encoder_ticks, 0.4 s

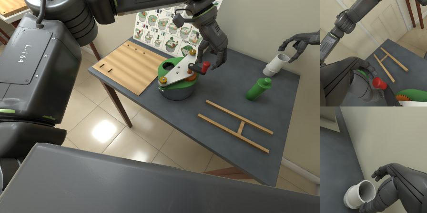R joints 94 45 -103 36 116 -52 -27, 688 -451 111, 0 0 -100, 98 20 0, 63, tips 13 2 104, 20 77 106, 5 77 105, -9 33 55, -18 33 50. L joints 102 13 -94 76 132 -69 -57, 478 -84 190, 0 -1 -100, 42 91 0, 33, tips 12 -16 105, 20 -62 106, 5 -63 105, -8 -34 56, -18 -33 50. Torso joints 683. Base. Head 10 60. Camera 121 10 486, 49 9 -87, 17 -98 0
3120,2556,871,2458,3369,1459,1740,63,13,2,104,20,77,106,5,77,105,-9,33,55,-18,33,50,3209,2191,977,2913,3552,1263,1396,33,12,-16,105,20,-62,106,5,-63,105,-8,-34,56,-18,-33,50,683,0,0,2048,2163,2731

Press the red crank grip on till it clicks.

3119,2556,871,2458,3369,1459,1740,63,13,2,104,21,77,105,5,77,105,-9,33,55,-17,33,50,3209,2191,977,2914,3551,1264,1396,17,12,-25,105,20,-54,105,5,-56,105,-8,-34,56,-18,-33,51,683,0,0,2048,2163,2731
